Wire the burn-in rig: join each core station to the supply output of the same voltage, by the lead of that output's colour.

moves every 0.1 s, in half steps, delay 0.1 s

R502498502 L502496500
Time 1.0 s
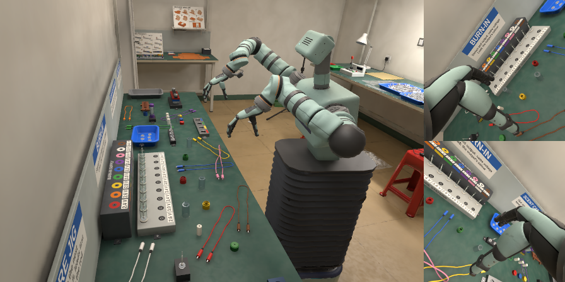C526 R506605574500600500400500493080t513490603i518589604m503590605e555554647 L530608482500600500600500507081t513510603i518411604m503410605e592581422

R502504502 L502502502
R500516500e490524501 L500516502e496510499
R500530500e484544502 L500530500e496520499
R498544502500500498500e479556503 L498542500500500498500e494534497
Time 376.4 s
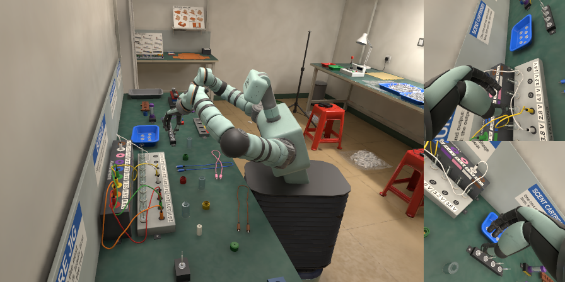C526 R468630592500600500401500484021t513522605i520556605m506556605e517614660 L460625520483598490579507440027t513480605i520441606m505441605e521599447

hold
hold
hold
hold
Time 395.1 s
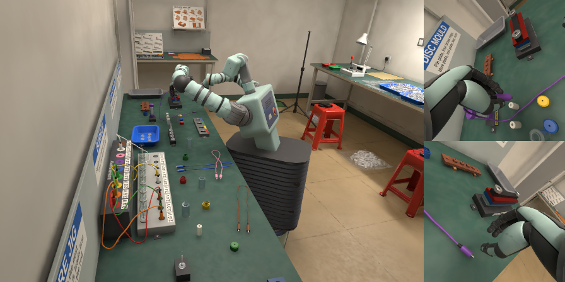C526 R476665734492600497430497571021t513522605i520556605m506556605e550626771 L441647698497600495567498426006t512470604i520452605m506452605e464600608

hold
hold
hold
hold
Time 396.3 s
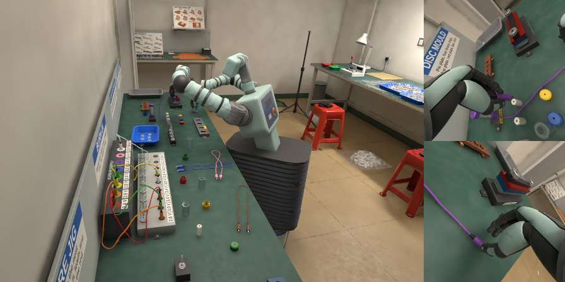C526 R474679733501600501433500574021t513522605i520556605m506556605e542632768 L441647697495600493565498424006t512470604i520452605m506452605e464600608

R502526498
R502516498
R502508498
hold
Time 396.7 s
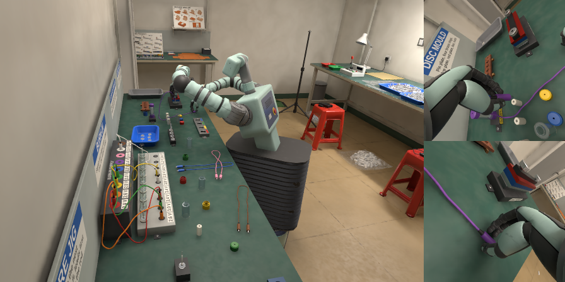C526 R474683733501600502433500574021t513522605i520556605m506556605e542634768 L441647697495600493565498424006t512470604i520452605m506452605e464599608

R500502498
hold
hold
hold
hold
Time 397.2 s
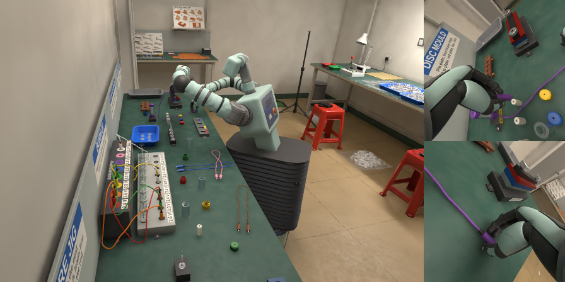C526 R474683733501600501433500574021t512523605i520556605m506556605e542634768 L441647697495600493565498424006t512470604i520452605m506452605e464600608

R502500500t500503500i500497500m500497500
Rt500505500i500495500m500495500
Rt500506500i500495500m500495500
Rt500507500i500495500m500494500
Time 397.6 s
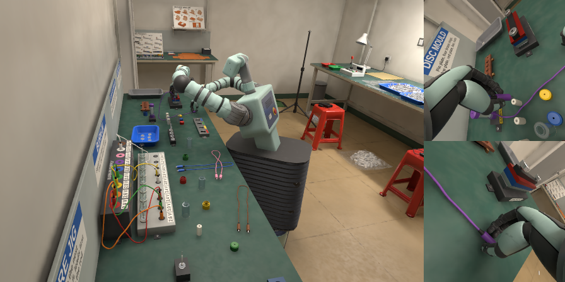C526 R474683733501600501433500574017t512523605i520553605m506553606e542634768 L441647697495600493565498424006t512470604i520452605m506452605e464600608

Rt500508499i500495500m500494500
Rt500508499i500494500m500494500
Rt500503499i500494500m500499500
Rt501507498i500498499m499497498
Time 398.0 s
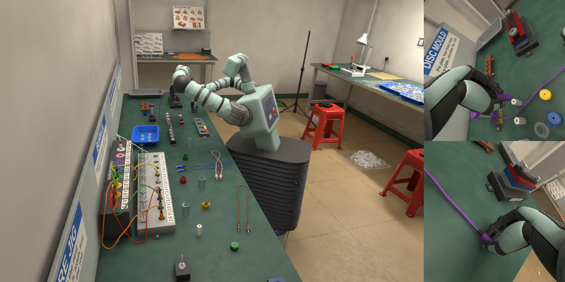C526 R474683733501600501433500574009t512526605i520548606m506548606e542634768 L441647697495600493565498424006t512470604i520452605m506452605e464600608

Rt501514496i499496498m499495497
Rt502520493i498494496m499492496
Rt502520493i498493496
Ri498492497
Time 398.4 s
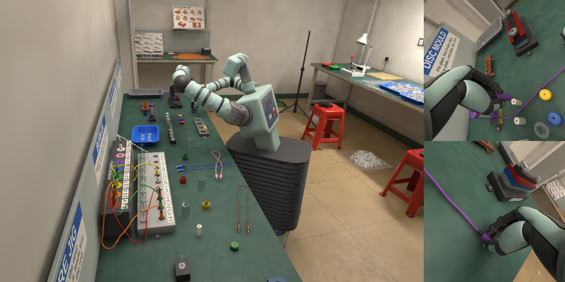C526 R474683733501600501433500574007t512527605i520547605m505547605e542634768 L441647697495600493565498424006t512470604i520452605m506452605e464600608

hold
R502494500m500492496 L499492496
R500486498 L493486493500502502500
R499470496 L485478488499504504500
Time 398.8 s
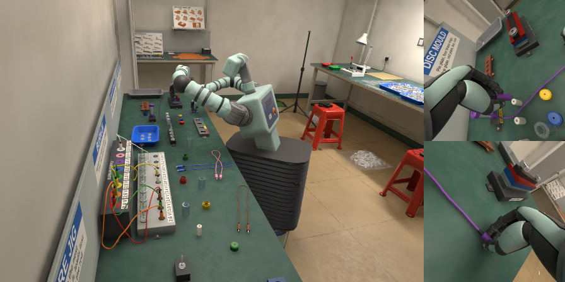C526 R474683733501600502433500574007t513528605i519548605m506547605e542634768 L441646697495600493565498424006t512470604i520452605m506452605e464599607

R497454494 L480472481497506506500
R490438487501498504500 L473464474497508508500
R480426481503498508500 L467456472497510510500
R469414474502498512500 L464452469495510509500
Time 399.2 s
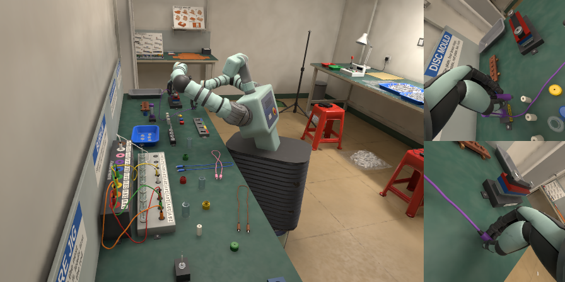C526 R472672731499600502432498573007t513528605i519548605m506547605e540627767 L435640693489599492561500421006t512470604i520452605m506452605e464598603

R462408469504498515500 L462452469495510509500
R456404464504498515500 L460452469495510509500
R453402460504498517500 L462452469495510511500
R451402459504496519500 L462452469496510512500
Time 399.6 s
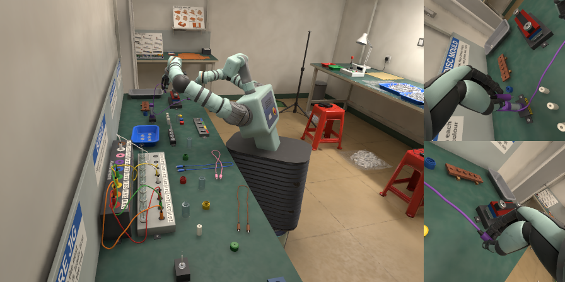C526 R462652724489599505432489572007t513528605i519548605m506547605e532617760 L426629686482598489554500416006t512470604i520452605m506452605e464597600

R451402459506496519500 L464452469497510510500
R451402459506498519500e459478454 L463452471495510509500
R452402462504496519500 L463452471495510511500e504494502
R458406464504496519500 L468454470495510511500
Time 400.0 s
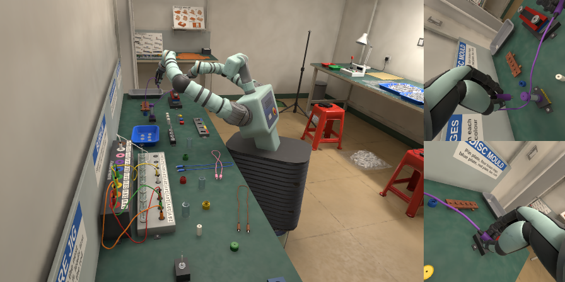C526 R450631716475597508432477570007t513528605i519547605m506547605e524610750 L417619680474596487547501412006t512470604i520452605m506452605e465596598

R468408466506498519500 L478452469495510511500
R491416475504498515500 L498454466495510511500
R516426486502498512500 L521456464497512510500
R546438500 L551460464497512510500
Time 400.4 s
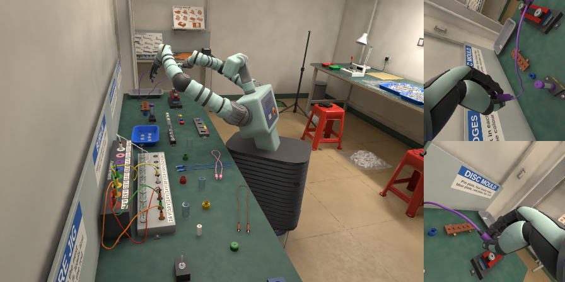C526 R444612710465593510434468568007t513528605i519547605m506547605e522603743 L413610673465593486540502408006t512470604i520452605m506452605e466594593

R571446509501498506500 L573464463495510511500
R589454517 L588466461495510509500
R594462520 L594468462495510507500i499507498m499504499
R584468519 L585474468495508507500e523480461
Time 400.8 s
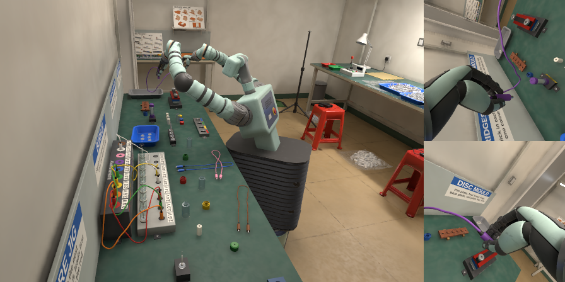C526 R460601712460591510435464567007t513528605i519547605m506547605e535594750 L429602664456589487532502405006t512470604i520452605m506452605e471590580

R568474517 L568478474495506505500
R547484512 L549486482498504502500
R530490506 L530490490498502500500
R514494502 L515494494498502500500
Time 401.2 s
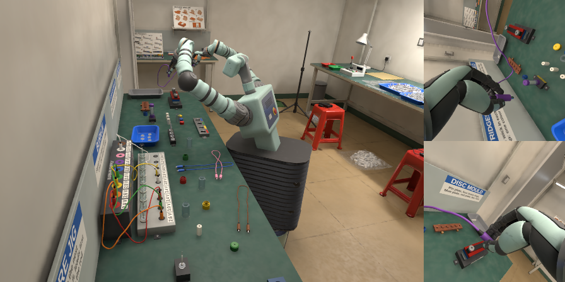C526 R473597715460591510435464567007t513528605i519547605m506547605e543591754 L442599659452587487527501404005t512470604i520452605m505452606e474587575

R506496501
hold
hold
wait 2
L504496502
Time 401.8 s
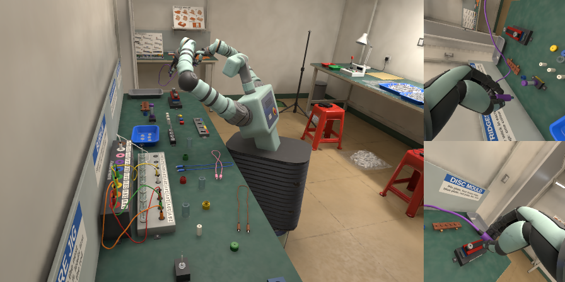C526 R474596715461591510435465567007t513528605i519547605m506547605e544590754 L442598659452587487527500404005t512470604i520452605m505452606e474587574

R504498501
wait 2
R502496498
hold
B497506507
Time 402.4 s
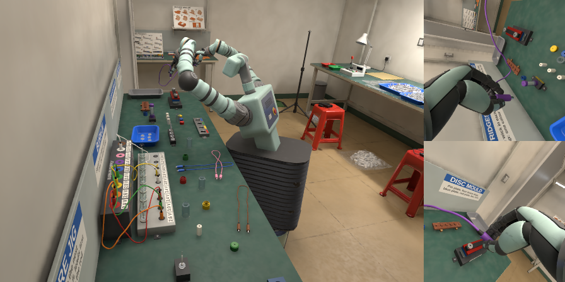C526 R474596715461591510435465567007t513528605i519547605m506547605e544590754 L443598659452587487527500404005t512470604i520452605m505452606e474587575

B491517519
L501496490 B485528532
B479538544
B474546553
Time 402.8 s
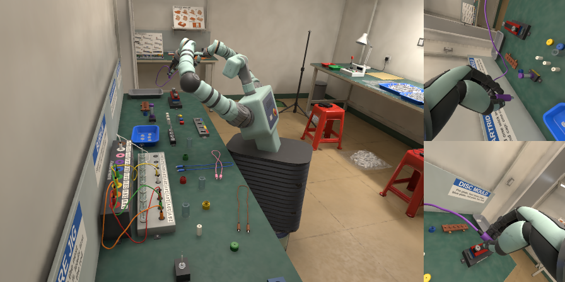C526 R469597698460592507430465562007t513528605i519547605m506547605e534590736 L442598640453586483534500406005t512470604i520452605m505452606e482587551

B471551559
B470553562
B470552562
B471549559
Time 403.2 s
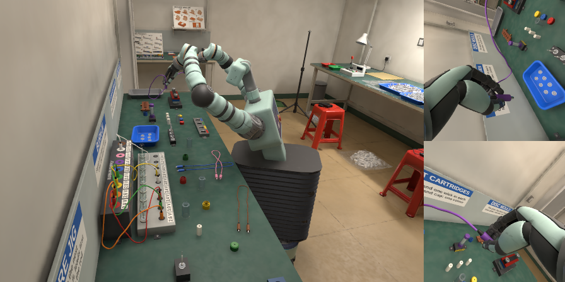C526 R463596648460591500420465549007t513528605i519547605m506547605e520590699 L447598586457587475550500413005t512470604i520452605m505452606e502587507

Lt502492498i498507497m500504498 B475544552
B480537543
B485527532
Lt502494499i499504499m500502499 B491515518
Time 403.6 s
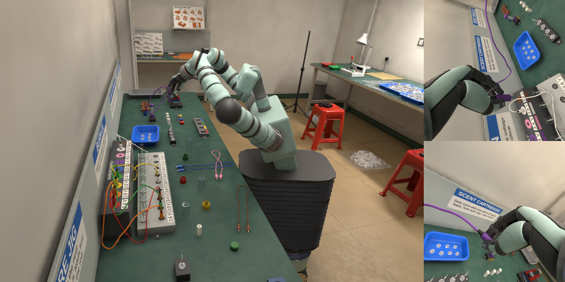C526 R465596607460591495414464536007t513528605i519547605m506547605e514591671 L459598543461587469562501422006t512471604i520453605m505452605e522587478

hold
hold
hold
hold
